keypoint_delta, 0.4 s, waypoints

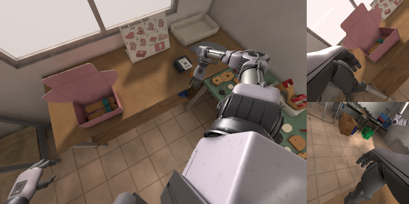R 343 762 463, -2 100 -5, -33 -5 -94, 88, tips 15 -5 124, 25 98 126, 5 98 126, -15 99 122, -38 94 107. L -456 576 -108, -10 99 12, 26 14 -95, 36, tips 15 -21 124, 23 -73 125, 5 -73 125, -13 -73 122, -34 -73 110. Base. Camera 1676, 0 93 36, 100 0 0

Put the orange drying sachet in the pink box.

R500501500501500503498499495t500499500i500500500m500500500r500500500l499502499 L500501500500499504502500495t500499500i500501500m500500500r500500500l500500500 B540404502
